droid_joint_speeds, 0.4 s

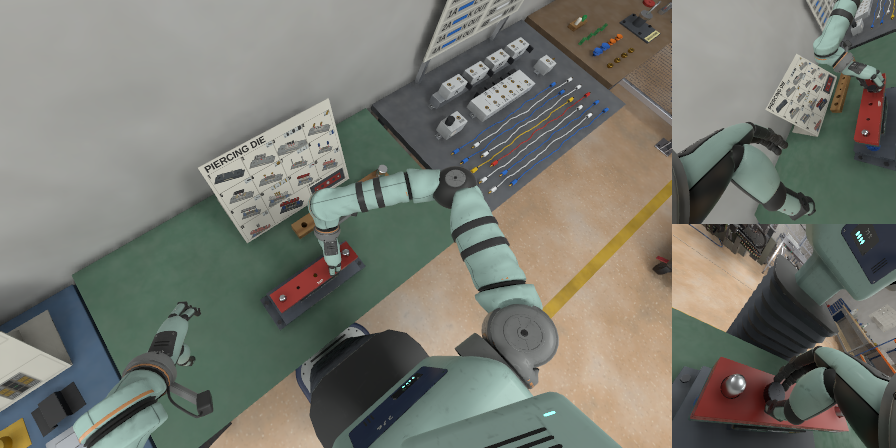R joints 79 45 -89 90 152 -89 -77, 382 -111 991, 1 -1 -100, -88 47 -1, 21, tips 12 22 105, 20 56 105, 6 56 105. L joints 87 96 -64 133 114 -69 52, 380 224 1229, 0 0 -100, -87 50 0, 66, tips 12 0 104, 20 -79 105, 5 -79 105. Torso joints 358. Base. Camera 244 64 1844, 24 -27 -93, -60 -80 8

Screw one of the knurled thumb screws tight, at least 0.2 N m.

[0.01, 0.57, -0.20, 0.74, -0.87, 1.73, 1.25, 0.76, -0.003, -0.011, 0.002, 0.002, 0.010, 0.002, 0.000, 0.011, 0.003, 0.02, 0.00, 0.01, -0.01, 0.04, -0.03, 0.00, 0.19, 0.000, 0.000, 0.000, 0.000, 0.000, 0.000, 0.000, 0.000, 0.000, -0.009, 0.000, 0.000, 0.000]
